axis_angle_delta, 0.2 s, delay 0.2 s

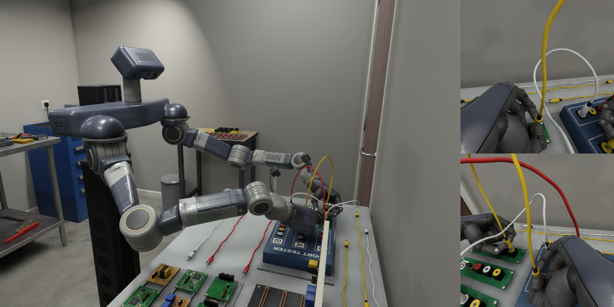R 669 -51 59, -4 71 -70, 100 5 0, 0, tips 17 37 106, 19 59 108, 6 43 68, -9 40 60, -20 38 54. L 731 40 48, -3 -73 -68, -100 4 0, 0, tips 17 -36 106, 18 -58 108, 7 -45 63, -10 -42 56, -21 -38 54. Base. Camera 742 -922 508, -33 91 -26, 94 34 0

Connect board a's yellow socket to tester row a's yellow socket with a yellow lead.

right position: 0.0 0.0 -0.9; rotation: -0.52 0.84 0.13 0.3; gripper: 0.0; thumb: 0.4 2.5 -1.9; index: 0.6 -2.6 -2.0; middle: 0.0 0.0 0.0; ring: 0.0 0.0 0.1; little: 0.0 0.0 0.0
left position: 0.0 0.0 -1.0; rotation: 0.47 0.83 -0.28 0.3; gripper: 0.0; thumb: 0.4 -2.5 -2.0; index: 0.7 2.6 -2.0; middle: 0.0 0.0 0.0; ring: 0.0 0.0 0.0; little: 0.1 0.0 0.0
